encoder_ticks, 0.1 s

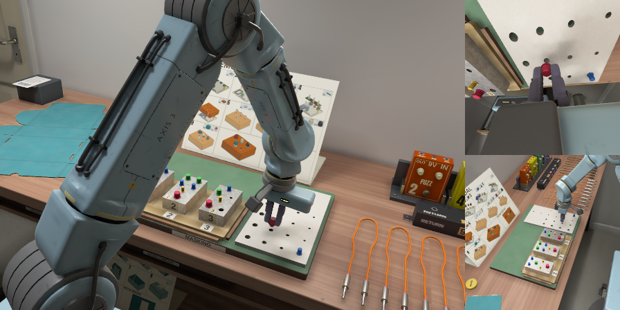R joints 25 30 3 116 -6 41 -37, 477 -161 924, 1 7 -100, 0 -100 -7, 12. Torso joints 520. Base. Camera -200 -325 1441, 82 32 -47, 39 -92 6
2333,2393,2081,3363,1978,2515,1632,12,520,0,0,2048

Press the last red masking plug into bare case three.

2287,2363,2059,3383,1955,2516,1677,0,520,0,0,2048
